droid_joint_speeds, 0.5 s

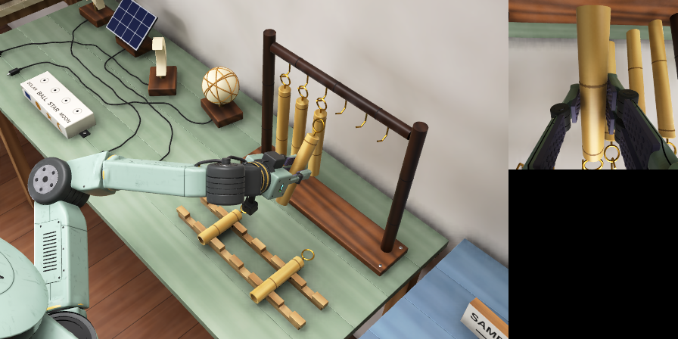R joints -51 110 63 116 112 78 116, 792 -114 215, 84 -11 -53, 15 99 3, 26. Torso joints 425. Camera 35 -533 1141, 56 39 -73, 58 -82 0

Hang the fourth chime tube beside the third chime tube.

[0.08, -0.14, 0.28, 0.18, 1.01, -0.18, -0.46, 0.83, 0.000]
